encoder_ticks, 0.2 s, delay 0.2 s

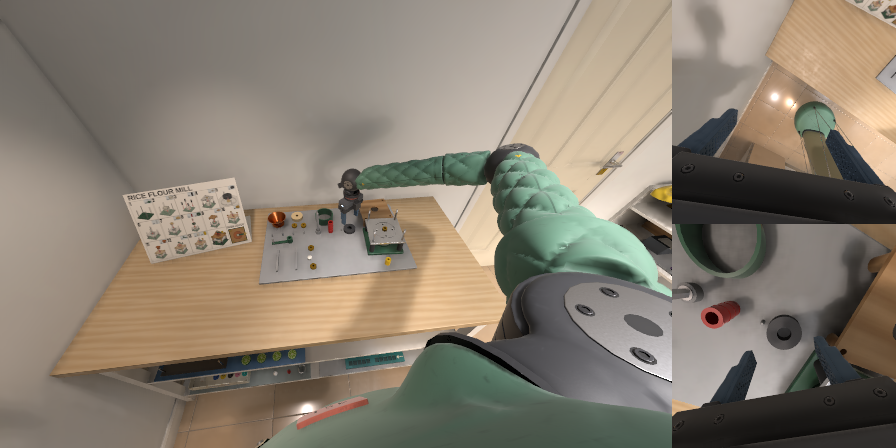R joints 75 56 -101 90 -99 67 -162, 788 -430 96, 0 0 -100, 31 -95 1, 72. L joints -2 112 14 112 115 -92 25, 589 557 633, 0 0 -100, 0 -100 0, 110. Torso joints 910. Base. Head -26 45. Camera 136 -35 812, 63 -31 -71, -44 -90 0
2904,2688,902,3073,916,2808,209,72,2030,3326,2204,3322,3356,1005,2338,110,910,0,0,2048,1750,2556

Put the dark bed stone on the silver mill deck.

2898,2686,902,3067,914,2802,206,72,2030,3326,2204,3322,3356,1004,2338,110,910,0,0,2048,1751,2556
